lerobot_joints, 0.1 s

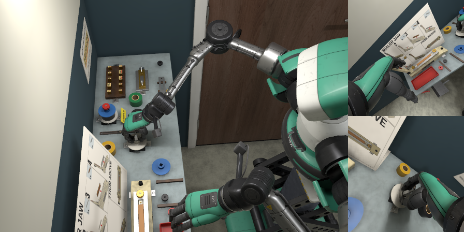R joints 107 46 -107 96 58 -62 70, 620 -197 39, 1 -2 -100, 99 -16 2, 17, tips 15 28 124, 24 60 125, 7 59 125, -10 43 56, -22 42 51. L joints 119 65 -74 112 88 -89 39, 481 228 299, 0 0 -100, -99 16 0, 96, tips 15 12 123, 21 -106 124, 4 -106 125, -13 -107 122, -28 -104 102. Torso joints 217. Camera 589 537 1115, -9 -60 -79, -99 16 0
{"right_j1.pos": 107.1, "right_j2.pos": 46.2, "right_j3.pos": -107.0, "right_j4.pos": 96.0, "right_j5.pos": 57.8, "right_j6.pos": -62.1, "right_j7.pos": 70.3, "right_grip.pos": 18, "right_thumb_x.pos": 15.5, "right_thumb_y.pos": 27.6, "right_thumb_z.pos": 124.2, "right_index_x.pos": 23.6, "right_index_y.pos": 60.3, "right_index_z.pos": 125.3, "right_middle_x.pos": 6.6, "right_middle_y.pos": 59.2, "right_middle_z.pos": 124.8, "right_ring_x.pos": -9.9, "right_ring_y.pos": 42.7, "right_ring_z.pos": 55.7, "right_little_x.pos": -21.7, "right_little_y.pos": 41.7, "right_little_z.pos": 51.1, "left_j1.pos": 119.3, "left_j2.pos": 65.4, "left_j3.pos": -74.1, "left_j4.pos": 112.5, "left_j5.pos": 88.0, "left_j6.pos": -89.3, "left_j7.pos": 38.5, "left_grip.pos": 100, "left_thumb_x.pos": 15.1, "left_thumb_y.pos": 12.0, "left_thumb_z.pos": 123.1, "left_index_x.pos": 21.1, "left_index_y.pos": -105.7, "left_index_z.pos": 124.2, "left_middle_x.pos": 4.0, "left_middle_y.pos": -106.2, "left_middle_z.pos": 125.3, "left_ring_x.pos": -12.5, "left_ring_y.pos": -106.9, "left_ring_z.pos": 121.5, "left_little_x.pos": -28.1, "left_little_y.pos": -104.4, "left_little_z.pos": 102.2, "t1.pos": 217.4}

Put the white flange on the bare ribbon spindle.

{"right_j1.pos": 107.2, "right_j2.pos": 46.4, "right_j3.pos": -107.0, "right_j4.pos": 96.1, "right_j5.pos": 57.8, "right_j6.pos": -62.1, "right_j7.pos": 70.1, "right_grip.pos": 3, "right_thumb_x.pos": 15.7, "right_thumb_y.pos": 30.6, "right_thumb_z.pos": 123.3, "right_index_x.pos": 23.7, "right_index_y.pos": 58.4, "right_index_z.pos": 124.3, "right_middle_x.pos": 6.6, "right_middle_y.pos": 57.2, "right_middle_z.pos": 123.8, "right_ring_x.pos": -10.0, "right_ring_y.pos": 43.0, "right_ring_z.pos": 55.3, "right_little_x.pos": -21.4, "right_little_y.pos": 41.7, "right_little_z.pos": 51.2, "left_j1.pos": 119.3, "left_j2.pos": 65.4, "left_j3.pos": -74.1, "left_j4.pos": 112.5, "left_j5.pos": 88.0, "left_j6.pos": -89.4, "left_j7.pos": 38.6, "left_grip.pos": 100, "left_thumb_x.pos": 15.1, "left_thumb_y.pos": 12.0, "left_thumb_z.pos": 123.1, "left_index_x.pos": 21.1, "left_index_y.pos": -105.7, "left_index_z.pos": 124.2, "left_middle_x.pos": 4.0, "left_middle_y.pos": -106.2, "left_middle_z.pos": 125.3, "left_ring_x.pos": -12.5, "left_ring_y.pos": -106.9, "left_ring_z.pos": 121.5, "left_little_x.pos": -28.1, "left_little_y.pos": -104.4, "left_little_z.pos": 102.2, "t1.pos": 217.4}
